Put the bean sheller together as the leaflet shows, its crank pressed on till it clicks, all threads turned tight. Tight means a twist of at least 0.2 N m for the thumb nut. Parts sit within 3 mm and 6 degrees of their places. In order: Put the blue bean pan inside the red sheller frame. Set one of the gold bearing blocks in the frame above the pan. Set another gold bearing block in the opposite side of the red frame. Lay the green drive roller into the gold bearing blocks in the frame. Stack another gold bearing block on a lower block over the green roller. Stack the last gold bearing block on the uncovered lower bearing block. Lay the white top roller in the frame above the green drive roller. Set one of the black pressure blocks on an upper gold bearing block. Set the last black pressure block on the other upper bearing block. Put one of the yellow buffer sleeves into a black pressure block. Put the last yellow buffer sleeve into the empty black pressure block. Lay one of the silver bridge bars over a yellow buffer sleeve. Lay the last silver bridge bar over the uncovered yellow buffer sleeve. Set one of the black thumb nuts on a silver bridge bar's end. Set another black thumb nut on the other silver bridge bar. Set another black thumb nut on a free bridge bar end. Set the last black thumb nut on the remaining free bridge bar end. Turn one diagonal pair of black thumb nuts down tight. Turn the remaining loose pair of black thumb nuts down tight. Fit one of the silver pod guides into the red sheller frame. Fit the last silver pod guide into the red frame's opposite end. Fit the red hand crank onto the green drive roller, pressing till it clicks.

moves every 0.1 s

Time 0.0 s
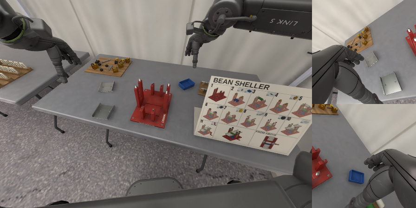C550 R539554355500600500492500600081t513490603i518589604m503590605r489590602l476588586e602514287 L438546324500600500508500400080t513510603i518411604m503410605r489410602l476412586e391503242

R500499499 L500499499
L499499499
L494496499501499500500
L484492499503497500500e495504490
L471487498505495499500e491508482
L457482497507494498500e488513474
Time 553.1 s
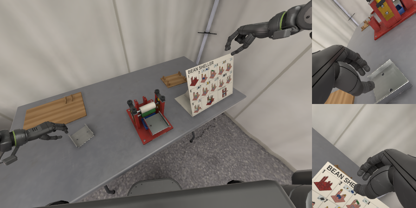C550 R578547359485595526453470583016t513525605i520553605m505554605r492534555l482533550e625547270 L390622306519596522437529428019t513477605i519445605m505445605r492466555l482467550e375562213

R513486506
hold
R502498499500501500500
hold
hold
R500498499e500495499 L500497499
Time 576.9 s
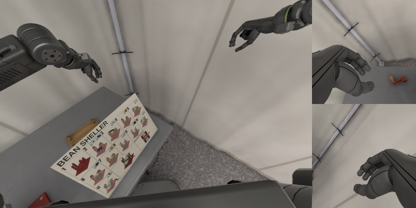C550 R581544360488596527460471587016t513525605i520553605m505554605r492534555l482533550e625545270 L439571344510599502506501400020t512477604i520444605m506444605r492466555l482467550e382543267

L494501486e495491487
L504501523
L512502552
L516505564
L516515564
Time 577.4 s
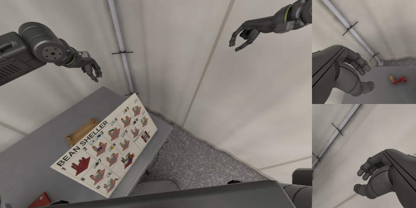C550 R581544360488596527460471587016t513525605i520553605m505554605r492534555l482533550e624545270 L440571350511599500506499400020t512477604i520444605m506444605r492466555l482467550e385540272

L515525559
L511540548
L508553536501499500500
L505563522
L503569512
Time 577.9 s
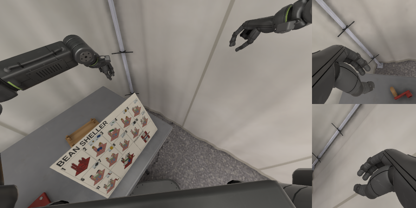C550 R581544360488596527460471587016t513525605i520553605m505554605r492534555l482533550e624545270 L444586369511599500506499400020t512477604i520444605m506444605r492466555l482467550e395546285

L501571504
L500572500
L499572498e505530503
L500571498
L499571498
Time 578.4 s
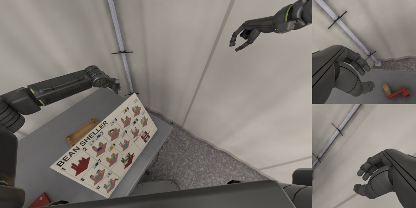C550 R581544360488596527460471587016t513525605i520553605m505554605r492534555l482533550e624545270 L445615370511599500507499400020t512477604i520444605m506444605r492466555l482467550e397559286

L500571499
L499571499
L499567498e517533506
L500548498
L500527498
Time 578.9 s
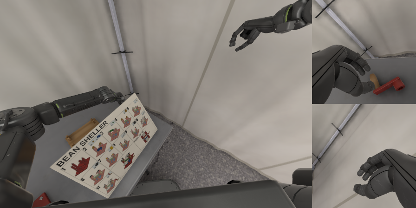C550 R581544360488596527460471587016t513525605i520553605m505554605r492534555l482533550e624545270 L445642370511599500506499400020t512477604i520444605m506444605r492466555l482467550e402571288

hold
hold
hold
hold
L503515499500503500500
L506530499500505501500
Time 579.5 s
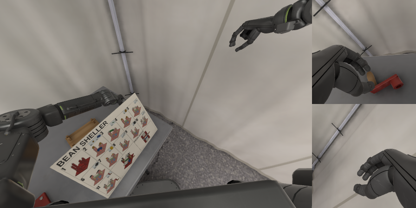C550 R581544360488596527460471587016t513525605i520553605m505554605r492534555l482533550e624545270 L445645370511599500506500400020t512477604i520444605m506444605r492466555l482467550e403573288

L506541499500505501500
L504541499
L502533499
L500524498
L499514498
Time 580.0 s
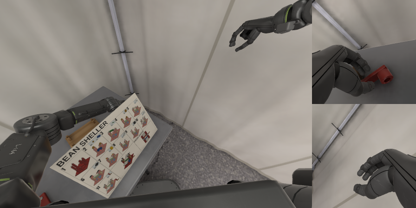C550 R581544360488596527460471587016t513525605i520553605m505554605r492534555l482533550e624545269 L447660370510600499502499400020t512477604i520444605m506444605r492466555l482467550e409581289

hold
L500502499
Lt500497500i500503500m500502500
Lt500495500i500505500m500504500
Lt500495500i500506500m500504500
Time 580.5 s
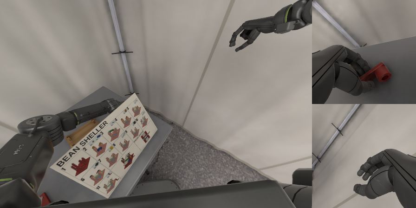C550 R581544360488596527460471587016t513525605i520553605m505554605r492534555l482533550e624545270 L447662370510600500502500400016t513475604i520447606m506446605r492466555l482467550e409582289

Lt500495500i500506500m500504500
Lt500496500i500506500m500504500
Lt500496500i499506500m500504500
Lt500496500i499506499m500505500
Lt500501500i499501499m500505500
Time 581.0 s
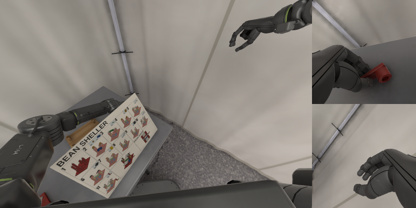C550 R581544360488596527460471587016t513525605i520553605m505554605r492534555l482533550e624545270 L447662370510600500502500400005t512470605i520454606m506452605r492466555l482467550e409582289

Lm500505500
Lt501491497i499505498m499502498
Lt503476491i498512496m499507496r500500498l500500498
Lt505465482i496517493m498512492
Lt505464480i495519491m499515491r500500497
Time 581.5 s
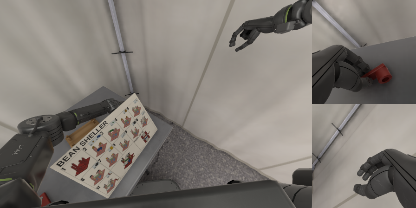C550 R581544360488596527460471587016t513525605i520553605m505554605r492534555l482533550e624545270 L447662370510600500502500400002t513469604i521455606m505454605r492466554l482467549e409582289

L500495499l501500498
L500489499m497516491r500500498
L499478499r500500498l501499498e492486501
L500468499t507466480i495519490r500500498l500500498e489481501
L499460498e486477500
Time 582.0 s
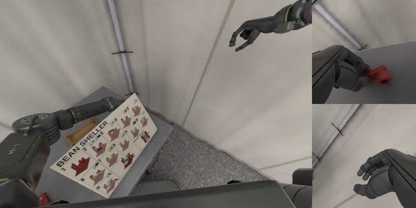C550 R581544360488596527460471587016t513525605i520553605m505554605r492534555l482533550e624545269 L447657370510600500502500400001t511468604i520456606m506453605r492466551l483467546e407579289

L499458498m498517490r499500498l500500498e486477499
L500467499
L500481499
Lr500499498l500499499
hold
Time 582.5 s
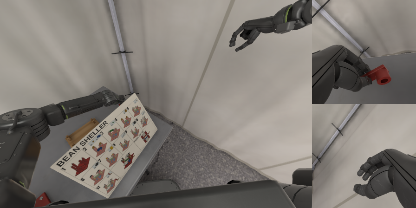C550 R581544360488596527460471587016t513525605i520553605m505554605r492534555l482533550e624545270 L447646370510600500502500400001t511468604i520455606m504453605r491466549l482467544e403573289

hold
hold
Rt503501500i500504501
Rt523511497i501518501m500510503r500499504l500500501
Rt538527487i502543494m500538503r499508529l500500512
Rt539541473i502554483m499562490r495543545l494518534
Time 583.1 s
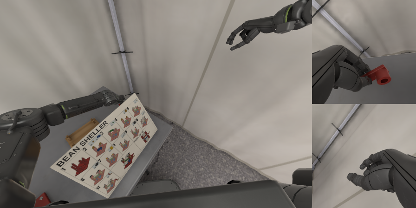C550 R581544360488596527460471587022t534534603i521572606m505566609r491532563l482532553e624545269 L447646370510600500502499400001t511468604i520455606m504453605r492465547l482466543e403573289

Rt518548464i501547476m498558481r494580528l485553532 Li495520489m499517489r500499499l500499499
Rt497541467i500526482r495580499l484566512
Rt490524480m499514489r497551481l487552491
Rt493508495i499500501m500503497l495523487
Rt498494506i495483514m499486509r500497502l498505496
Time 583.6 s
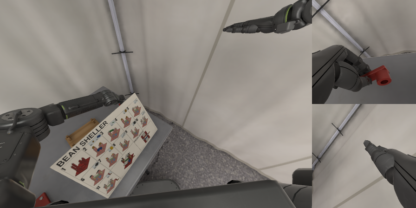C550 R581544360488596527460471587022t550586563i522617585m504624591r485621583l465599576e624545269 L447646370510600500502499400001t511468604i520456605m506453605r492464547l482465542e403573289

Rt495481511i492456523m499441513r502458518l502484509
Rt485470510i493433518m501418486r505423501l510449507
Rt475462501i497440507m502432463r506424469l515438485
Rt475467495m503468459r505454458l512452468 Lt508466480
Rt483479496i501486498l508482469
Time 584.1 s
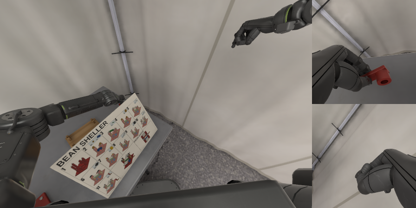C550 R581544360488596527460471587000t524544571i514544606m505537566r492534564l480534561e624545269 L447646370510600500502499400001t512468604i520456605m506453605r492464547l482465542e403573289

Rt492491497i500497499l504496486
Rt497498498i499501501r500500495l501500495
Rt498498498i500497499r500500496l501500496 L499486499
Rl500500497 L499464499
L499442499
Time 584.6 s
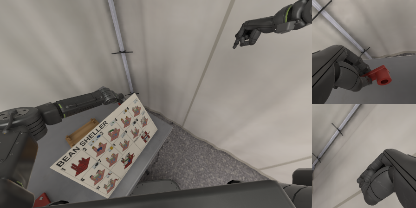C550 R581544360488596527460471587000t518537567i515539604m506537562r492534556l481533550e624545269 L447640370510600500502499400001t512468604i520456605m506453605r492464547l482465542e402571288

Ri500501500 L500429499e486466497
Ri500501500 L500425498e488463498
L500424498t509466481i494520489
L500423499
L500423499
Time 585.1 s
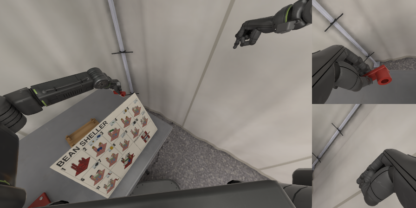C550 R581544360488596527460471587000t518537567i515538604m506537562r492534556l481532550e624545269 L447611370510600500502500400001t513468604i521456605m506454605r492464547l482465542e397558287

L500435499
L500457498
hold
hold
hold
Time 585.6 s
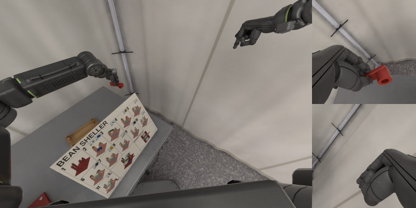C550 R581544360488596527460471587000t518537567i515538604m506537562r492534556l481532550e624545270 L447598370510600500502500400001t513468604i521456605m506454605r492464547l482465542e396551286

hold
hold
B497503500
B491508500
B484514500
B477519500
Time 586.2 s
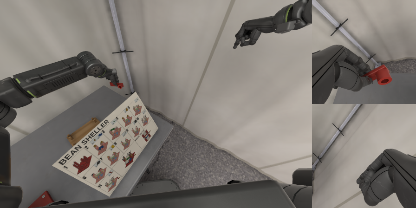C550 R581544360488596526460471587000t518537567i515538604m506537562r492534556l481532550e623545268 L446598369510600499502499400001t513468604i521456605m506454605r492464547l482465542e395551285

Li494521488 B471525500
B465530500
B460535500
B455538500
B451542500
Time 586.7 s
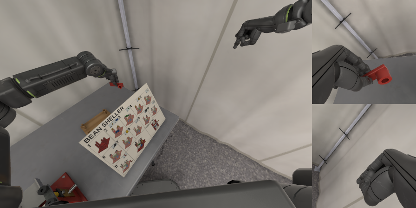C550 R581544360488596527460471587000t518537567i515538604m506537562r492534556l481532550e624545269 L446598370510600500502499400001t513468604i520456605m506454605r492464547l482465542e395551285

B448544500
B446547500
B444548500
B443549500
B443549500
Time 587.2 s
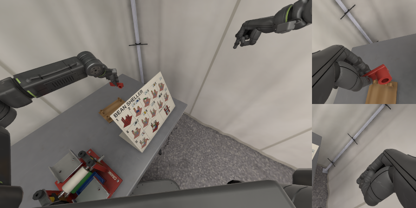C550 R581544360488596527460471587000t518537567i515538604m506537562r492534556l481532550e624545269 L447598370510600500502499400001t513468604i520456605m506454605r492464547l482465542e396551286

B444548500
B446546500
B449544500
B452541500
B456538500
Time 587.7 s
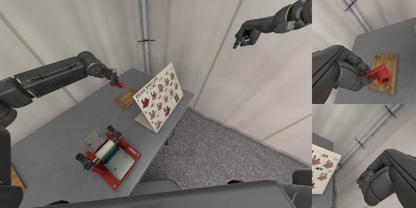C550 R581544360488596527460471587000t518537567i515538604m506537562r492534556l481532550e625545270 L447598370510600500502500400001t513468604i520456605m506454605r492464547l482465542e396551287

B460533500
B466529500
B472524500
B479519500
B485513500
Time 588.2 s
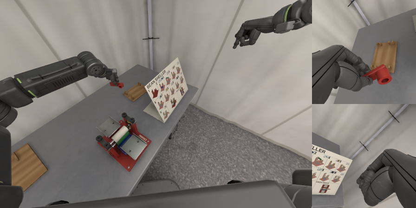C550 R581543361488596527460471587000t518537567i515538604m506537562r492534556l481532550e625545271 L447598371510600500502500400001t513468604i520456605m506454605r492464547l482465542e397551287

B492507500
hold
hold
hold
hold
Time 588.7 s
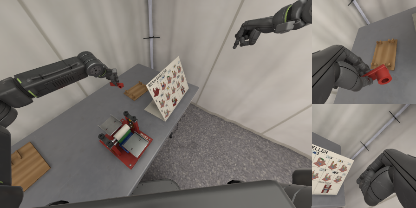C550 R581544360488596527460471587000t518537567i515538604m506537562r492534556l481532550e624545269 L447598370510600499502499400001t513468604i520456605m506454605r492464547l482465542e396551286

hold
hold
hold
hold
hold
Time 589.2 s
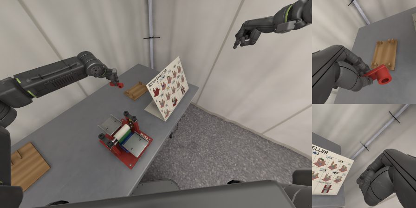C550 R581544360488596527460471587000t518537567i515538604m506537562r492534556l481532550e624545270 L447598370510600500502499400001t513468604i520456605m506454605r492464547l482465542e396551286

hold
hold
R486513495495505503500 L506513493499506495500
R473528492491510506500 L514528488498511491500
R462541489487514508500 L520541484497516486500
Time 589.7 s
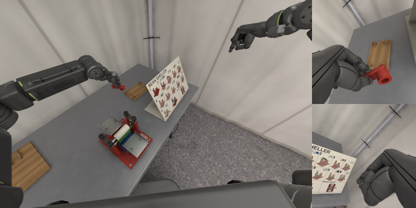C550 R578547359487596524464473589000t518537567i515538604m506537562r492534556l481532550e624546270 L448601369513599498497498400001t513468605i520456605m506454605r492464547l482465542e395553286

R457545489485516509500 L522544483497517485500
R457545488485517509500 L523545483497518484500
R457546488484517509500 L523545482497518484500
R458546487485517510500 L524546482497518484500
R457546487484516510500 L523546482497518484500
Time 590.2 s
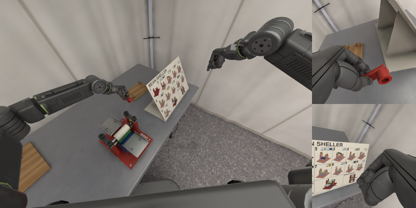C550 R560567354477597506491491599000t518537567i515538604m506537562r492534556l481532550e622548274 L459621361533593486470497405001t513468605i520456605m506454605r492464547l482465542e395565284

R457546487485516510500 L524546483497518484500e513537500
R458546488484516510500e485507524 L524546483497518484500t509466481i494522488m498516491e518540501
R458546488484517509500 L524547482498518485500
R458546488485517509500 L524547481498516486500
R458546487485517509500 L523544478499512490500t507466481i494523487m499514491
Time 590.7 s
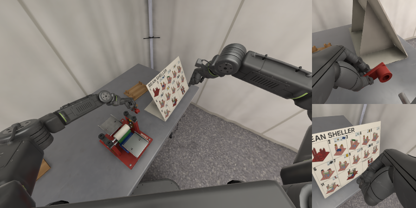C550 R542586350464593492513513598000t518537567i515538604m506537562r492534556l481532550e617552283 L469640354547584472448501415001t514469605i521455606m504455605r492464547l482465542e402581283

R458547487485517510500 L520538478499507494500
R458547487485517510500 L514525483
R458547487485517510500 L507512490500501499500
R458547487485517509500
R458547487484516509500e473523522
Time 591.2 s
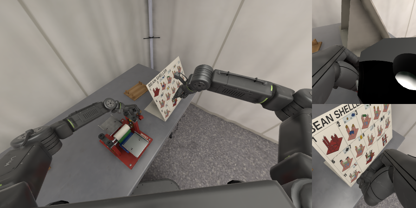C550 R525605345449585484532536588000t518537567i515538604m506537562r492534556l481532550e608560293 L474648349549582470444503417001t515469605i519455606m506456604r492464547l482465542e406589282

R459546487485516509500 L500499499
R459546486485516510500 Lt505466481m498512493
R459547486485517510500
R459547486485517510500
R458547486485517509500
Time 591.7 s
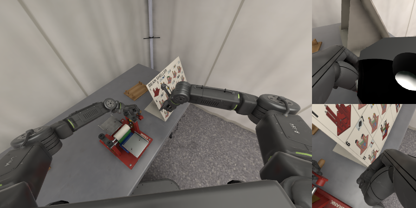C550 R508623340434573480543558569000t518537567i515538604m506537562r492534556l481532550e597571300 L474648349549582470444503417001t514469605i519455606m504456604r492464547l482465542e406589282

R458547486485517509500e468532508 L500499499
R458547486485517509500e466532506
R461545487486516509500
R472532490490512507500
R485518494 Lt505467481i494524486
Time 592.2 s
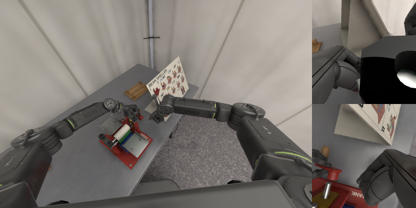C550 R493640336423561482548574547000t518537567i515538604m506537562r492534556l481532550e585584302 L474648349549582470444503417001t514469605i519455606m504456604r492464547l482465542e406589282

hold
hold
R500499499500500500500
hold
hold
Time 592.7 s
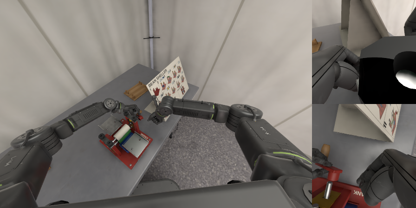C550 R492641335422560483548575546000t518537567i515538604m506537562r492534556l481532550e583585302 L474648349549582470444503417001t513469605i520456606m504455605r492464547l482465542e406589282

hold
hold
L501499499t504466481
hold
hold
L497500498502499499500
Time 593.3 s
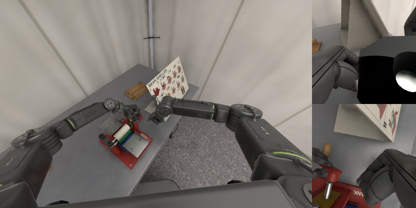C550 R492641335422560483548575546000t518537567i515538604m506537562r492534556l481532550e583585302 L474648349549582470444503417001t512469605i520456605m504455605r492464547l482465542e406589282

L494501497504498498500
L493501496
L495500496
L496499495
L497499495
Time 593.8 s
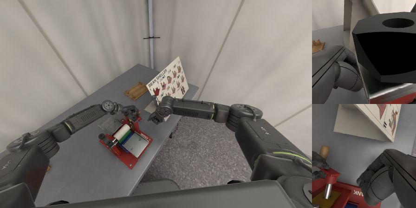C550 R492641335422560483548575546000t518537567i515538604m506537562r492534556l481532550e583585302 L472649348551582474446507416001t512469604i520456605m504455605r492464547l482465542e404590279

L497499494
L498498495
L498498495
L498497496t505467482i493524485
L498497496
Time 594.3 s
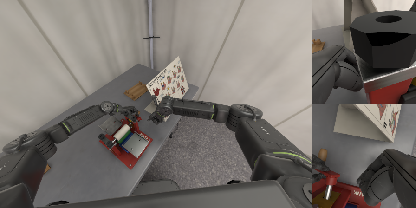C550 R492641335422560483548575546000t518537567i515538604m506537562r492534556l481532550e583585302 L471649347551582474446506416001t512468605i520455606m504455605r492464547l482465542e402590278

L499496496
L499496496
L499496496
L498497495
L498499496
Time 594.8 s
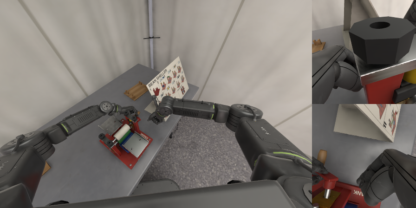C550 R492641335422560483548575546000t518537567i515538604m506537562r492534556l481532550e584585302 L470648346551582474446507416001t512469605i520456605m504455605r492464547l482465542e402589278

L498500496
L497500495
hold
hold
hold
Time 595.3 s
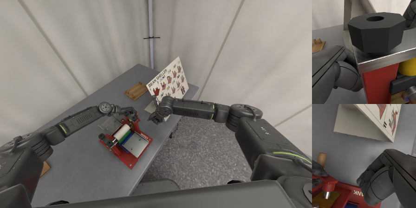C550 R492641335422560483548575546000t518537567i515538604m506537562r492534556l481532550e583585302 L470648345551582474446506416001t512469605i520456605m504455605r492464547l482465542e400589276

Li493525485
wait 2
R492503504 Lt504471486i494523486m501510494
R483506509 Lt503475488i495521488m501508495
R475509513 Lt502477490i495519490m500506497
R472510514 Lt502478491i496517491m499503498
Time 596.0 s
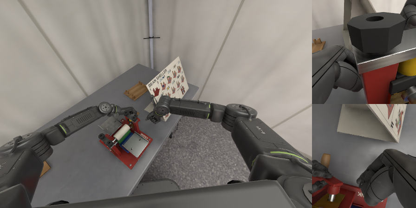C550 R488643338422560482548575546000t518537567i515538604m506537562r492534556l481532550e579586303 L469648345551582473446506416001t512470605i519456605m506455605r492464547l482465542e400589276

R473509513 Lt502480492i496516492m499503499
R476506511
R481504506 Lt501481493i496515493
R485502501 Lt501482493
R489501495
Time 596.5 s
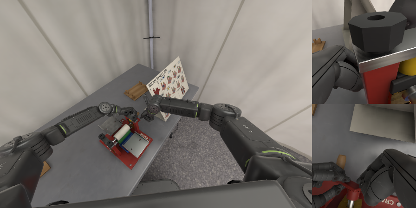C550 R479645342422560482548575546000t518537567i515538604m506537562r492534556l481532550e569588305 L470648345551582473446506416002t513470605i521456605m505455605r492464547l482465542e400589276

R492500491 L500499498
R493499489
R493499488e496499501
Ri499502501
hold
